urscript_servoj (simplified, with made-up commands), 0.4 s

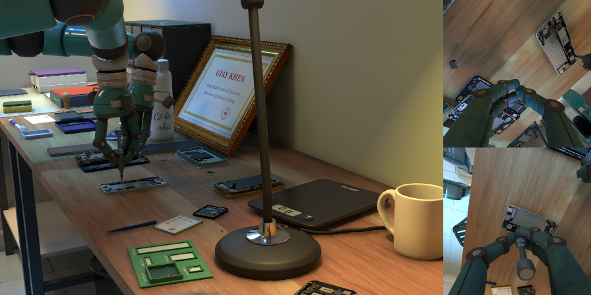R joints 122 51 -98 99 100 -71 50, 511 -84 70, 1 0 -100, 93 36 0, 4, tips 0 -10 145, 12 9 146, -12 13 145. L joints 108 31 -73 51 -78 94 -95, 580 46 54, -29 -12 -95, -70 -65 29, 0, tips 0 6 145, 12 -4 146, -12 -3 146. Torso joints 382. Base. Camera 172 -1256 391, 43 87 -25, 90 -45 -2
right: servoj([2.1331, 0.8954, -1.7030, 1.7198, 1.7405, -1.2368, 0.8672])
right: rq_move(248)
right: set_thumb([0.000, -0.010, 0.145])
right: set_index([0.012, 0.009, 0.146])
right: set_middle([-0.012, 0.013, 0.145])
left: servoj([1.8780, 0.5422, -1.2776, 0.8835, -1.3579, 1.6366, -1.6630])
left: rq_move(255)
left: set_thumb([0.000, 0.006, 0.145])
left: set_index([0.012, -0.004, 0.146])
left: set_middle([-0.012, -0.003, 0.146])
set_torso([0.382])
set_base([0.000, 0.000, 0.0000])

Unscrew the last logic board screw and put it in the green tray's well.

right: servoj([2.1738, 0.8893, -1.7496, 1.7097, 1.7717, -1.2052, 1.6898])
right: rq_move(255)
right: set_thumb([0.000, 0.011, 0.134])
right: set_index([0.012, -0.001, 0.142])
right: set_middle([-0.012, -0.009, 0.134])
left: servoj([1.8828, 0.5459, -1.2761, 0.8899, -1.3573, 1.6388, -1.6584])
left: set_thumb([0.000, 0.004, 0.144])
left: set_index([0.012, -0.002, 0.145])
left: set_middle([-0.012, -0.002, 0.146])
set_torso([0.381])
